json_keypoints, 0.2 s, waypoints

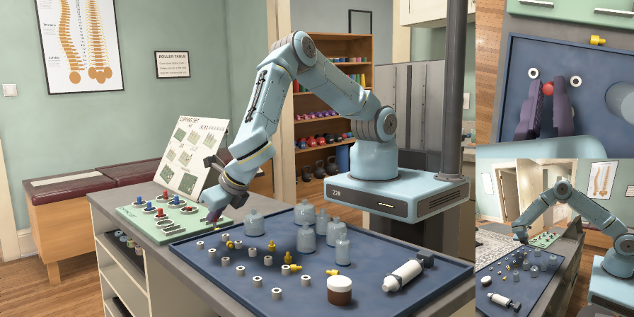R 675 17 83, 20 -54 -82, -94 -35 0, 13. Base. Camera 1108 762 373, -55 -81 -18, -82 57 -6
{"arm": {"points": [650.8, 81.5, 181.4, 690.5, 23.0, 83.0, 659.4, 11.5, 82.9]}, "base": [0.0, 0.0, 0.000]}

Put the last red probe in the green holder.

{"arm": {"points": [636.4, 21.0, 180.4, 675.3, -37.8, 82.0, 645.3, -48.8, 81.9]}, "base": [0.0, -0.1, 0.000]}
